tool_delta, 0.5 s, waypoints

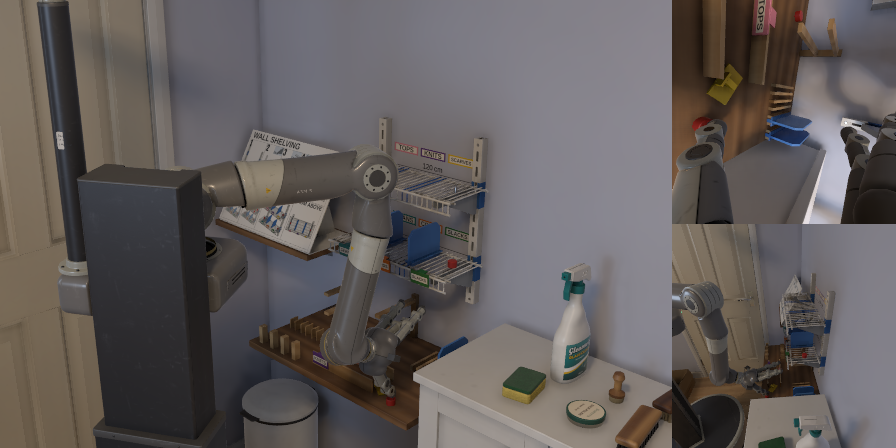R 154 1016 1846, 51 49 71, 28 -87 40, 152, tips 0 -91 177, 30 125 157, 0 90 178, -30 124 157. Base. Camera 1131, 0 34 94, 100 0 0

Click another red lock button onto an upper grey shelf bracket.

R501511494500500500481t500512500i500500500m500485500r500500500
